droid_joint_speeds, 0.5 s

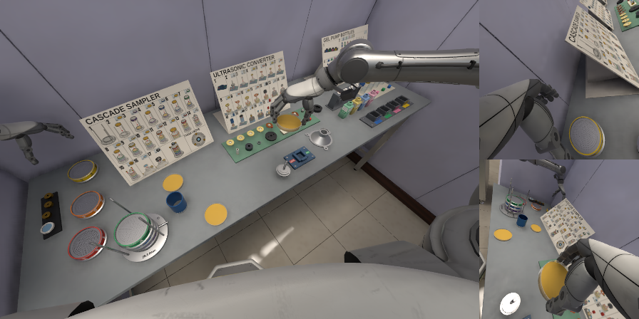R joints 72 84 -75 124 103 -42 -16, 557 -252 1074, 0 0 -100, 39 92 0, 78, tips 11 5 134, 25 99 136, 7 100 136, -11 95 132. L joints 28 61 -6 74 79 -71 -33, 653 601 973, 0 0 -100, -88 47 0, 104, tips 8 15 130, 25 -118 132, 7 -118 133, -12 -118 128. Torso joints 796. Base. Camera 128 -11 1485, 58 -9 -81, -16 -99 0

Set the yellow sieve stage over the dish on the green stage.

[0.14, -0.45, -0.06, 0.13, -0.40, -0.03, 0.46, 0.38, 0.000, 0.000, 0.000, 0.000, 0.000, 0.000, 0.000, 0.000, 0.000, 0.000, 0.000, 0.000, -0.04, -0.20, -0.08, -0.27, -0.06, 0.23, -0.24, 0.00, 0.000, 0.000, 0.000, 0.000, 0.000, 0.000, 0.000, 0.000, 0.000, 0.000, 0.000, 0.000, 0.002, 0.000, 0.000, 0.000]
